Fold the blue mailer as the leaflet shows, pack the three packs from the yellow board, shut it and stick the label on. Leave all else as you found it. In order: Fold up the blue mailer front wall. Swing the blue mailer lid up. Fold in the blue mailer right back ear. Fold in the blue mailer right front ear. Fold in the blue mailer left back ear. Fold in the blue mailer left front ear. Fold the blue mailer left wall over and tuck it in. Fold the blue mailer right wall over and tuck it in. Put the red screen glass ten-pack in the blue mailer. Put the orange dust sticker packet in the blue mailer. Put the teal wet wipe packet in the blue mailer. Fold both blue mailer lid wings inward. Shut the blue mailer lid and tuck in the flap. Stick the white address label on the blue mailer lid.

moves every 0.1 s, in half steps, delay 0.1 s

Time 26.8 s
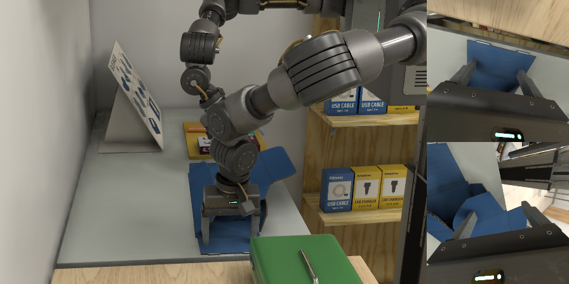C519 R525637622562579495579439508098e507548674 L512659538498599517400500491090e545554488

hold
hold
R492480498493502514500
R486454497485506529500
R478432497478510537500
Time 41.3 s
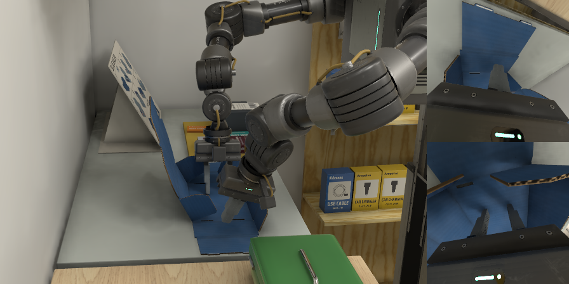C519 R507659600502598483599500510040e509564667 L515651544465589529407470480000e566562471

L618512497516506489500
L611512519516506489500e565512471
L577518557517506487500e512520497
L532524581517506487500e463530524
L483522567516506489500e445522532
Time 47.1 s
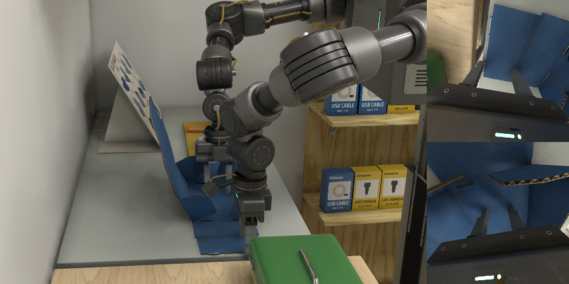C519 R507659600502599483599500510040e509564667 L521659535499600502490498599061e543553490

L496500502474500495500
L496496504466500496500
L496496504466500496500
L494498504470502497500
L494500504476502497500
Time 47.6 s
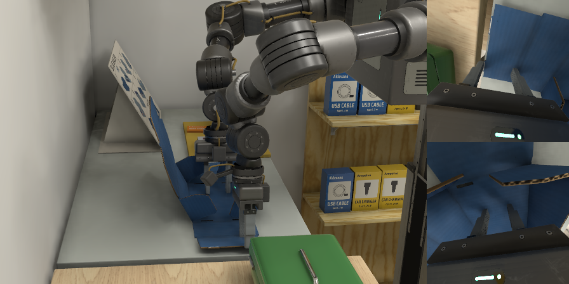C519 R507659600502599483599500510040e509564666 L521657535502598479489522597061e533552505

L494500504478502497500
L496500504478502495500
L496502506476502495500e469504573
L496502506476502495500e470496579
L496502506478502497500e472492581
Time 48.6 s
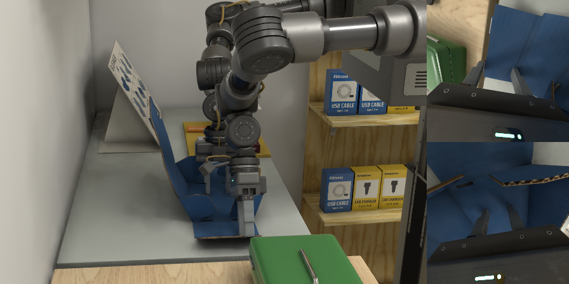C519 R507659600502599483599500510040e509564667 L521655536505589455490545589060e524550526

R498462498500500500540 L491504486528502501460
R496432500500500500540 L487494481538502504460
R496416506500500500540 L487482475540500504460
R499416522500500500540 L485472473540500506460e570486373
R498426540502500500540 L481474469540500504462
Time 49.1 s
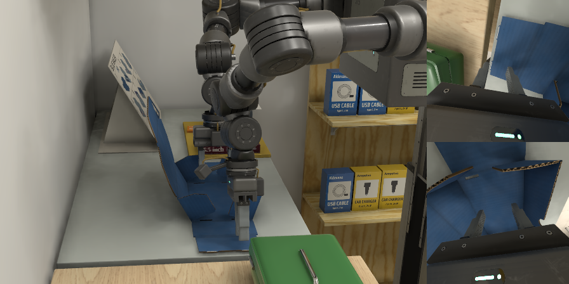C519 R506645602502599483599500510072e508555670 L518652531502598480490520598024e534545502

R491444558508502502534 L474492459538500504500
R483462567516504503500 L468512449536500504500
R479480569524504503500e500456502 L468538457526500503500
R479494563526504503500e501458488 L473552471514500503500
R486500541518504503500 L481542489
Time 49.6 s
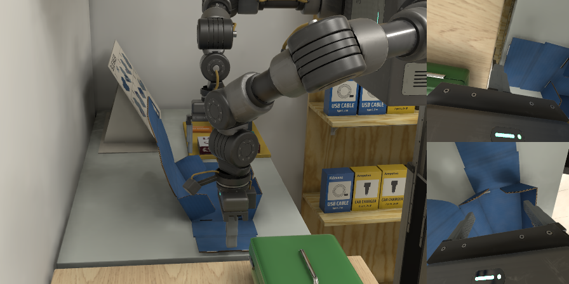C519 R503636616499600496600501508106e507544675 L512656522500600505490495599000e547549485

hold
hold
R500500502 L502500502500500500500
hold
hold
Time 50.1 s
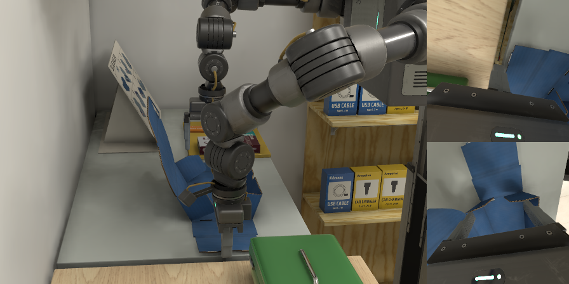C519 R502636619498600499600502507106e507543674 L511658522499600505490495599000e547551485

hold
L500500502
R502500502 L502498504
R504500502 L504496504
hold
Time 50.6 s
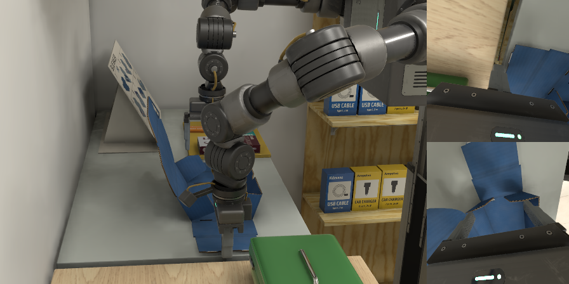C519 R502636619498600500600502507106e507543674 L511658522500600505490495599000e547551485

L502500500
hold
hold
R498518504
R496532508
R496536508
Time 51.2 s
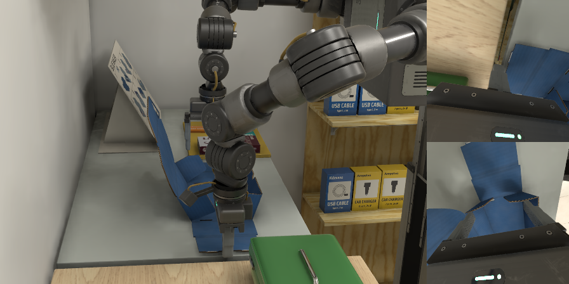C519 R502638619498600500600502507106e507545675 L511658522499600505490495599000e547551485

R498528502500500500486
R504518494
R511514485500498500481
R515516481502496498500
R513516477502494496512
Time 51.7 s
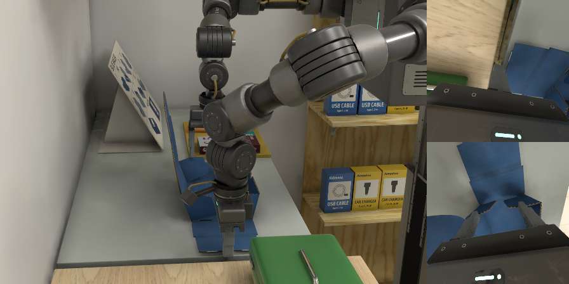C519 R502642618498600500600502507081e507547673 L511658522499600505490495599000e547551485

R511518471
R509520468
R505520478
R504520492
hold
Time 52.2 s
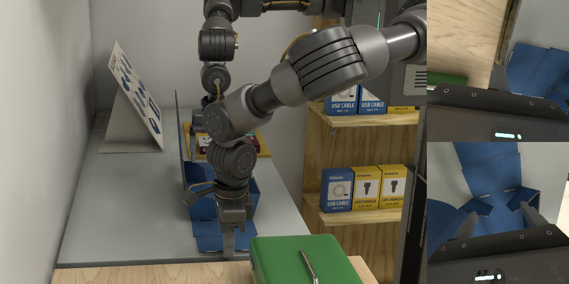C519 R504643612500600500600500510093e508548667 L512658522499600505490495599000e547551485

hold
hold
hold
L496502504
R498516506500500498500 L492506506
L490508510
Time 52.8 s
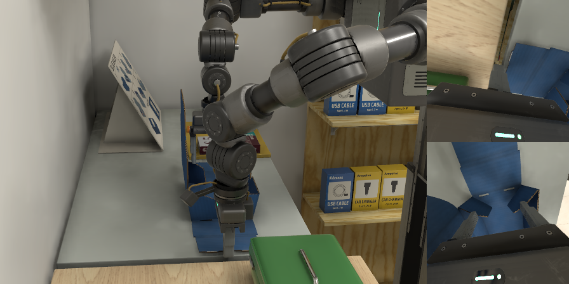C519 R504643612500600500600500510093e508548667 L511658522499600505490495599000e546552486

R498518506 L492508510500502500500
L493504512
L495502514502500500500
L495494512510500502500
L496486510518500505500
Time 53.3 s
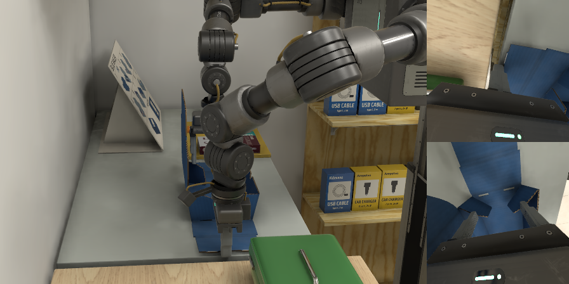C519 R504643612500600499600500510093e508548667 L510659525499600506490494599000e546552487

L495478512529500511500
L493472516535498512500
L493470520537498514500
L491470522537496514500
L491474524533496515500
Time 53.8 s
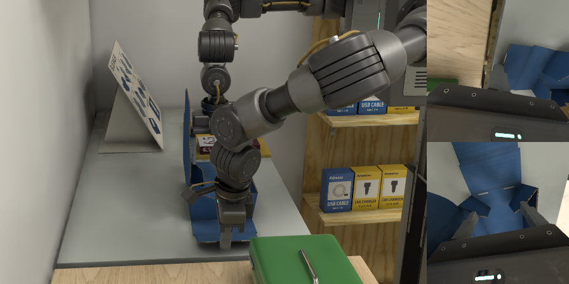C519 R504643612500600499600500510093e508549667 L509654528491595529491470595000e558553475

L489476529529494517500
L487480533525494517500e539512476
L489486533523492517500e529514483
L491492524
hold
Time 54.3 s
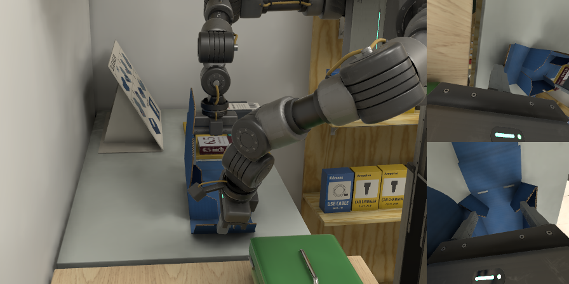C519 R504643612500600500600500510093e508549667 L508649533477585547492450586000e566556470

L496500506502500500500
hold
hold
hold
R498514504502500500515 L491484520510500504512
L484466539518498509528
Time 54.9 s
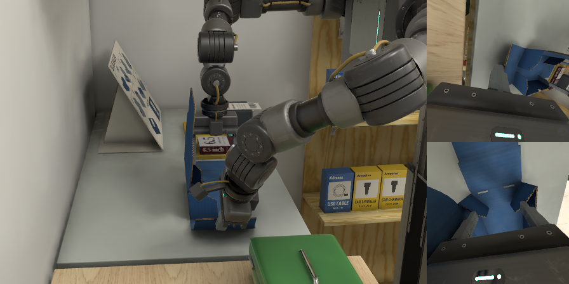C519 R504643612500600500600500510093e508549667 L507648534476584549492448585000e567556470

R498516504 L482458551525494513500
L486462553525492513531
L489472557525490513500
R498516506500500498492 L489482563523490513518
R496518506500500500500 L489494567517490511500
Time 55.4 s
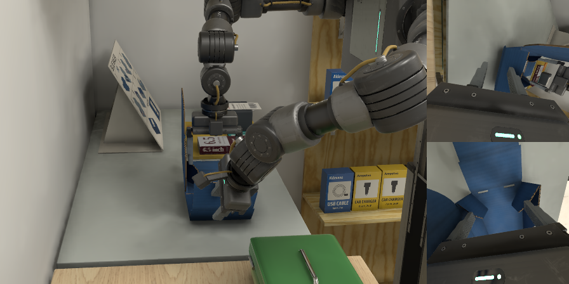C519 R504643612500600500600500510108e508548667 L505640546466571562494432574051e571560468

R496518506500500500481 L489504575512492509506
R496518506500500502500 L490512579504492508500
R496518506 L492518582496494506497e452528536
L493516574482494505500e440510541
L495512562474496503500e432496547
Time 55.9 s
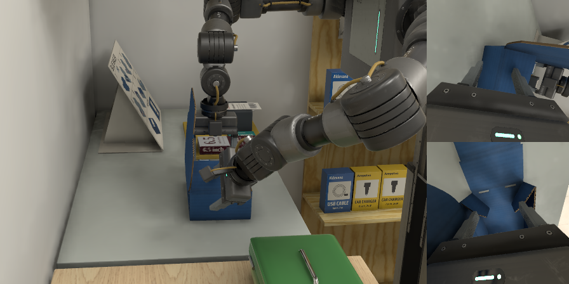C519 R503644612499600500600501510088e508549667 L503641563456565563494429570063e563566474

L494506540478498501500
L495504518488500501500
hold
hold
hold
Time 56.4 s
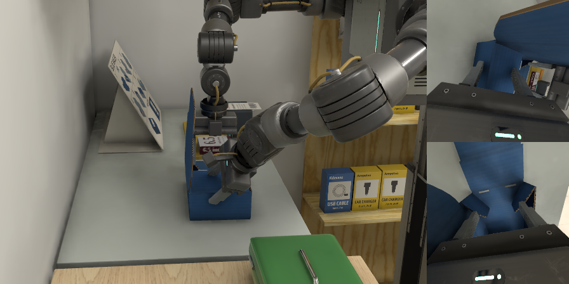C519 R503644612499600500600501510088e508549667 L503642569454571554494437577061e556565479

hold
R500516506500500500478 L498510504486502497494
R498516508 L496516506472502495491
R498516510 L496518508462502496500
R498516508500500502500 L497518512460500496500
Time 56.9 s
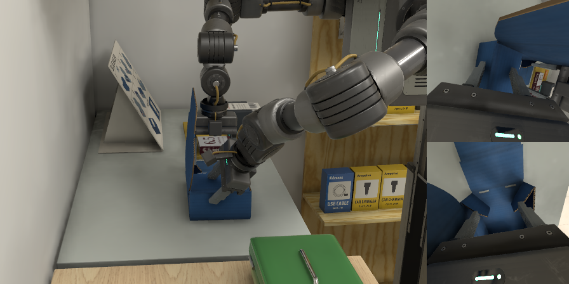C519 R503644612499600500600501510071e508549668 L503643569456577547494446584053e550562484

R498514506 L496520510462500496500
R498512506 L496522506462500496490
R498512508 L496526504462500496500
R498512508 L496524506462502496500
R498512510 L496522504462502496500
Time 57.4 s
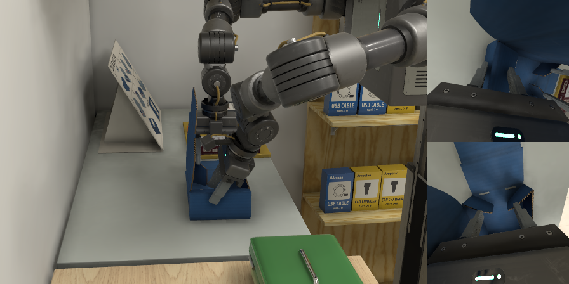C519 R503644613498600500600502510066e508549668 L503647570458588520492475597044e535556502

R498514510498500502500 L496522498464500498494e448482600
R498512510 L496530494470500497500
R499512512500500502489 L498540492478500499497
R497510524502502502500 L498544492
R498508536502504502500 L498540494494498500500
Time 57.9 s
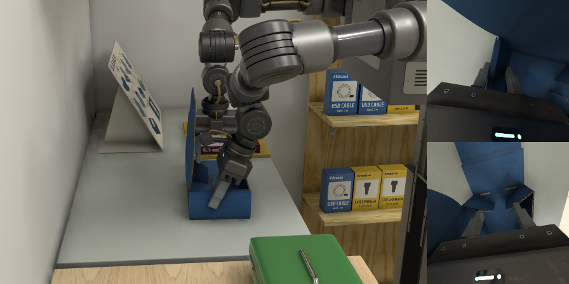C519 R503644615497600500600503509059e507549670 L503653569459591498493499600035e527556519

R495508528500504502500 L498526496494498498500
L500512498492500498489
L500502494490500498500
R502506504500500500500 L500500490490500498490
R500494504 L499500488494500500490
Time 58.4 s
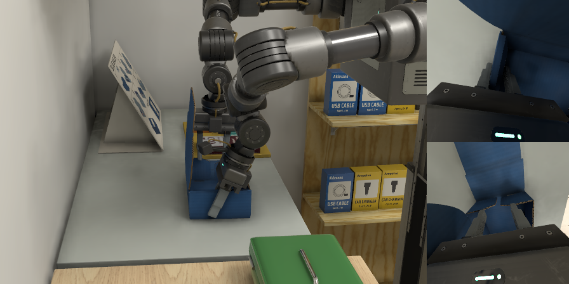C519 R503644619496600500600504507054e507548674 L503657568460591494492504600024e526558522

R500480508498500500496e499478514 L500498490502500500490
R497476526496500498500 L500496490508500500491
R498482546492500498494 L502496494512500501495
R497504558488500495500 L502496496506500502495
R497524558484498495500 L500498500500500500495
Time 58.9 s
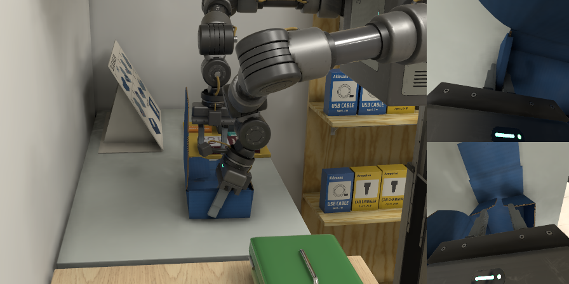C519 R503640625497600497600503507044e507546685 L503656565459591498493499600009e528558515

R496548542484498495500
R497560524486500495500
R498546506492500496500
hold
hold
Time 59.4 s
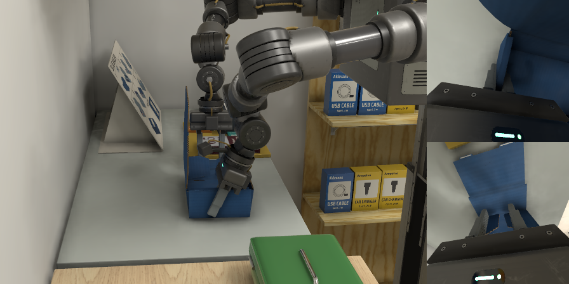C519 R502650632501599486600500507044e508554696 L502656566460591497493501600009e528557516

hold
hold
hold
hold
R502498500
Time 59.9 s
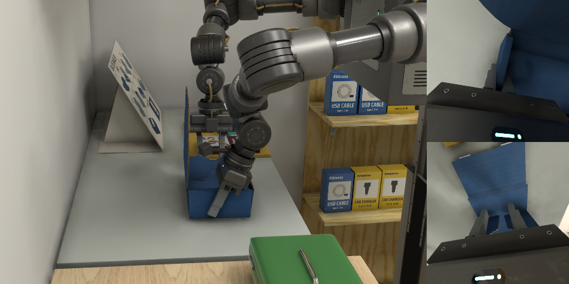C519 R502650632501599486600500508044e508554696 L502656566460591497493500600009e528557516

hold
hold
hold
L500504500500500510508
L500508500499500516500
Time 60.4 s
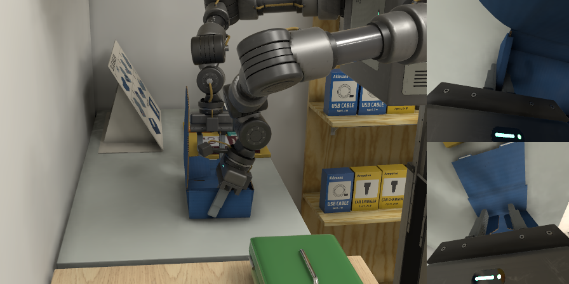C519 R502650632501599486600500508044e508554696 L502656566459591497493500600009e528558516

L502512500499500516500
L502514500498500510500
L504520500498500508500
L502522498500500508500
L504526498498500510500
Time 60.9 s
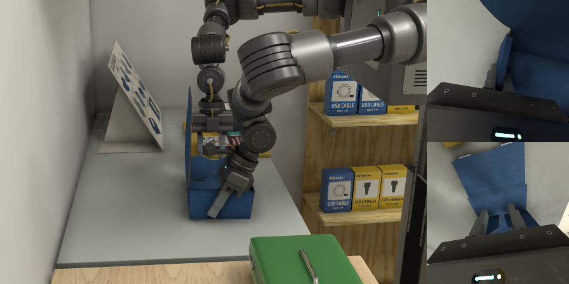C519 R502650632501599486600500508044e508554696 L502657566454589497493500600010e528559516

L502528498499500512500
L504526498499500512500
L504526498
hold
hold
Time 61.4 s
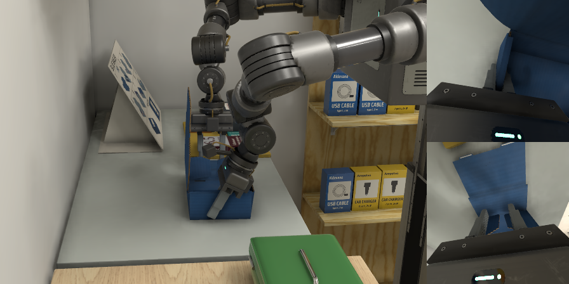C519 R502650632501599486600500508044e508554696 L502657566454589497493500600010e528560516

L504528498
L504532498
hold
hold
hold
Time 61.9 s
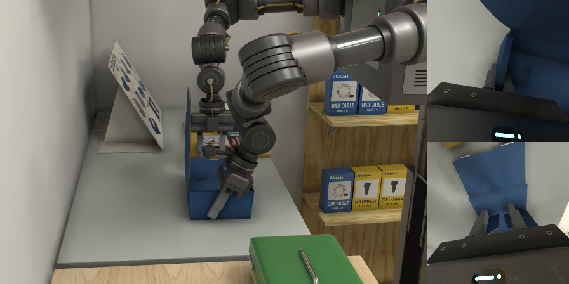C519 R502650632501599486600500508044e508554696 L502658566455589497493500600010e528560516

L502530498499500514508
L502530498499500516500
hold
hold
hold
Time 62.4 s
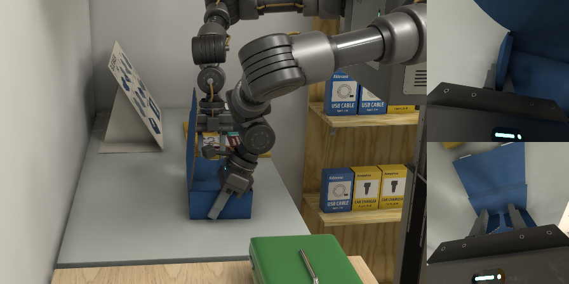C519 R502650632501599486600500508044e508554696 L503658566455589497492500600010e528560516

hold
hold
R501500474 L500516500498500510490
R502502452 L500504500500502504500
R505502434e493502436 L500502502500502502500
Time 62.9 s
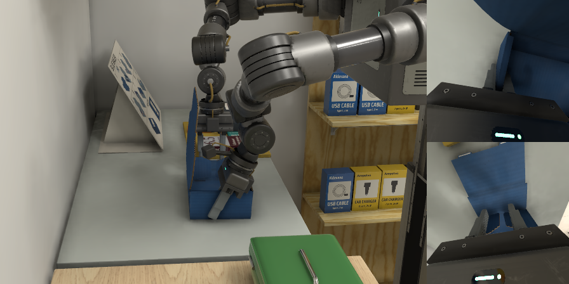C519 R503650628501599486600500508044e508555692 L503658566456590496493500600009e528560516

R505500434500502500518e495500438
R505498436e497500440
R505500442500502500540e500504444
R504502452500500500540e500504452
R502502464500500500533 Le498498504
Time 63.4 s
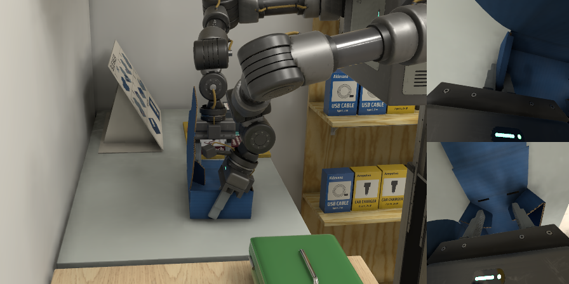C519 R504650614501599487600500507075e507555678 L503658566456590497493500600009e528560516

R501500478
hold
hold
hold
hold
R498502504498500500490
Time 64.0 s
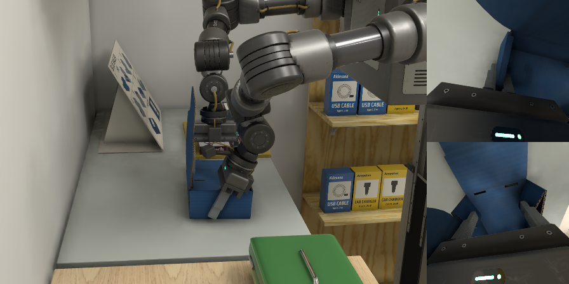C519 R504650612501599487600500507094e507555676 L503658566456590497493500600009e528559517

R497502522498500500490
R496502546500498500490
R497502570502492500500 L500504498
R498502580502482502490 L500504494
R501504570502466502500 L500504490
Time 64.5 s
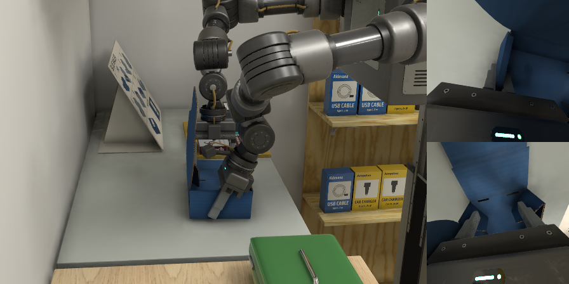C519 R503650621501599486600501510077e507554686 L503658566456590497493500600009e528559516

R506506552502450504500 L501504488
R512508538504434506500 L501504486
R513508531504426508500e501482512 L501504486
R513508531504422506500e498480502 L499504488
R513508531504422506500 L499504488
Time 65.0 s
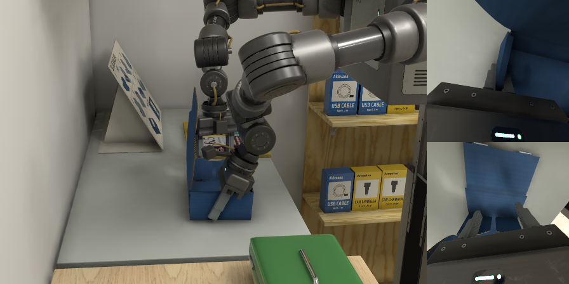C519 R505652632502599489584504554073e508551692 L503658564456590497493500600009e529559514

R513508529504422506500 L499504488
R515506529504420508500 L499504486
R515508529504420508500 L499504488
R515508529504420508500e500486500 L501504488
R513508529504422506500 L499504488
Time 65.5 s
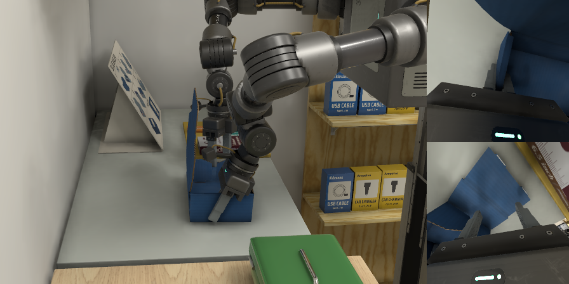C519 R509653639502600494534505594073e508548693 L503658562456590497493500600009e530559512

R513508527504426506500e503504514 L500504490e506504494
R509506520502450504500e503514518 L500504492e502500494
hold
L500504496
hold
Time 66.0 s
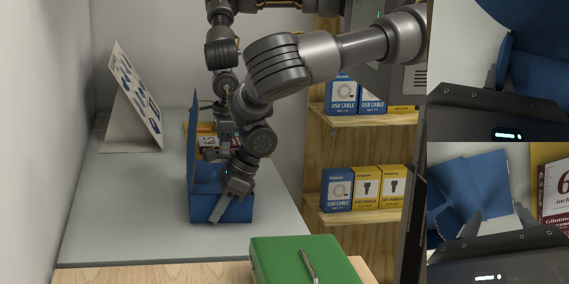C519 R511655644500600497493503600073e508549695 L503658560456590497493500600009e530558511

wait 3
R500500498
hold
hold
R500500498
hold
hold
R500514504
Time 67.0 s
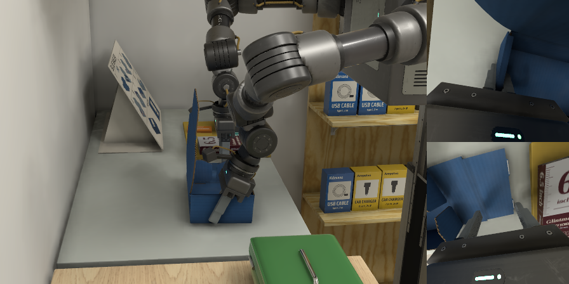C519 R511655644500600497493503600073e508549695 L503658560456590497493500600009e530558511

R500528508
R500528508
R500518502
R498510500
R500510500
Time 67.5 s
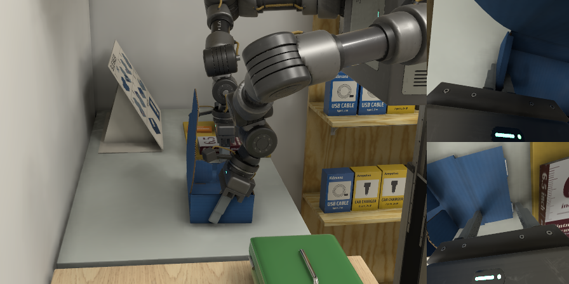C519 R511659645500600497493503600073e508553696 L503658560456590497493500600009e530558511

hold
R500506500
hold
R500504500502498500485
hold
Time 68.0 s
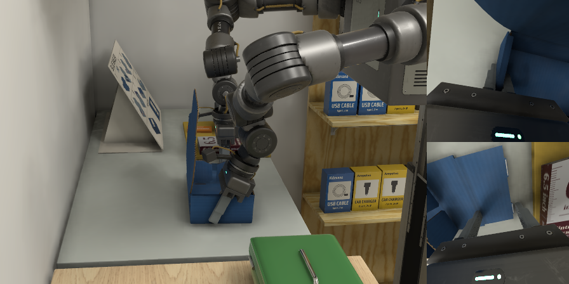C519 R511660644500600496493504600073e508553696 L503658560456590497493500600009e530558511

hold
hold
hold
R500506498
hold
hold
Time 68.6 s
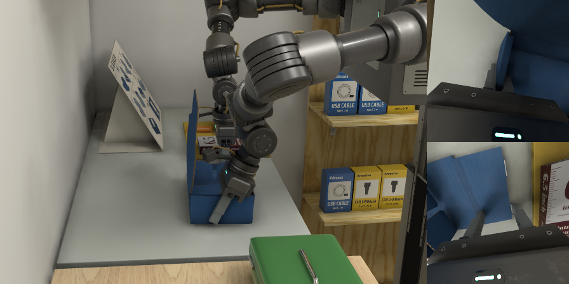C519 R511660645500600496493504600060e508553696 L503658560457590497493500600009e530558511

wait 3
R500504498508502500500
R500502498516502501500
R500498498528500501500
R500494496536500502500
R500494496536500502500
R500496496530500503500
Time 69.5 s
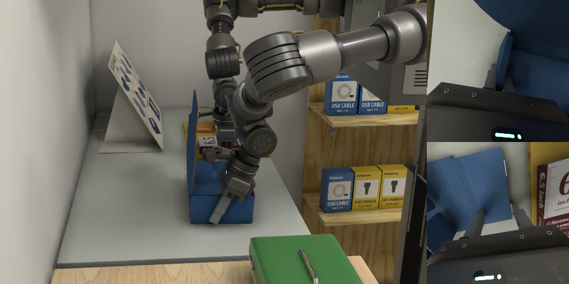C519 R511658645499599514493486599060e507551680 L503658560457590496493500600009e530558511

R500498496526500501500
R500498496524500501500
R500500496524500501500
R500500496524498503500
R500500496524498503500e514500419
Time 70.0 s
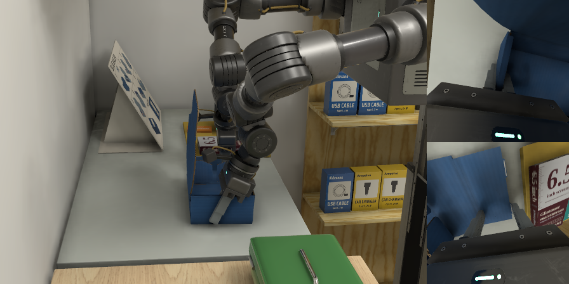C519 R511656644498594533494467594060e508551664 L503658560457590496493500600009e530558511

R500500496524498501500e520490415
R500502496516500499500
hold
hold
hold
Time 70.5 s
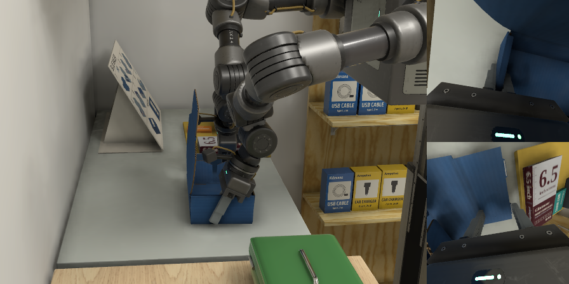C519 R511655643497589545494455589060e511549654 L503658560457590497493500600009e530558511

R496506504488498499506
R492502510474498497460
R487492517462500498460
R483482519460500496460e482474635
R477474521460500496460e491482649
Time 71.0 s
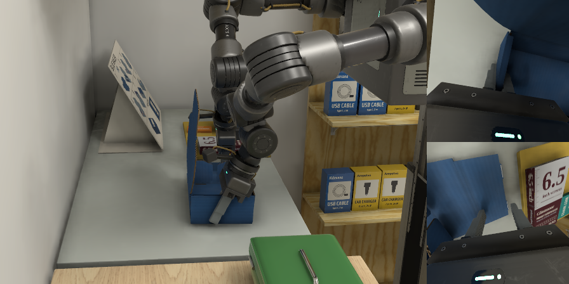C519 R510654645498596529493471595041e507545672 L503658560456590497493500600009e530558511

R473476525462500496466e501492650
R466490536462500498500
R462510544464500498500
R462538538474500499500
R467552524486500499500
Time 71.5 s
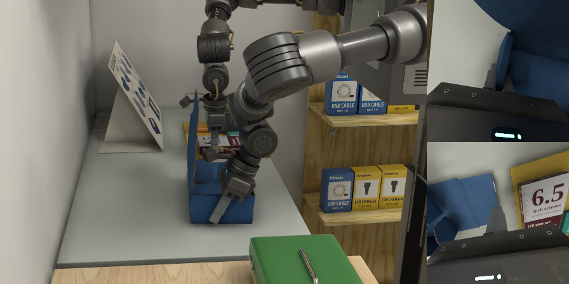C519 R502652653500600499493501600000e510546704 L503658560456590497493500600009e530558510

R480542507
hold
hold
hold
R500500500
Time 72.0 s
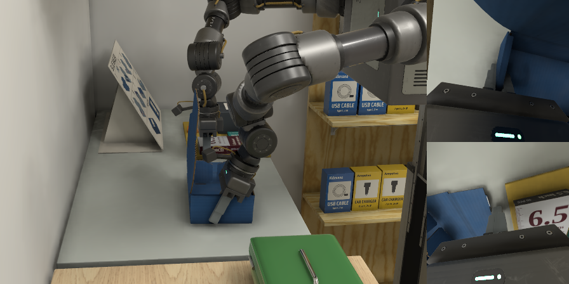C519 R499658655501600495492505600000e510551705 L503658560456590497493500600009e530558511

R498504498
R500508496
R502510492 L498504498500500504500
R503506486
R501498484494502500500
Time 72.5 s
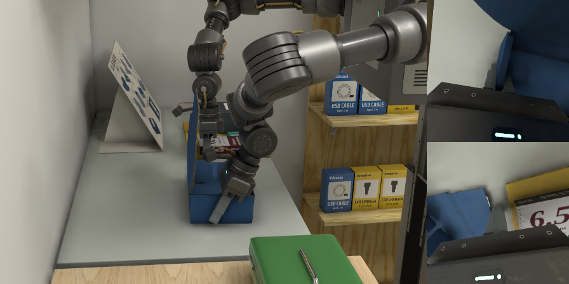C519 R499660654500600495493505600000e510552704 L503658560456590497493500600009e530558510

R499488488484502503500
R500482490474500503500
R499474488466500506500
R499470482462502506500
R497468478460504508500
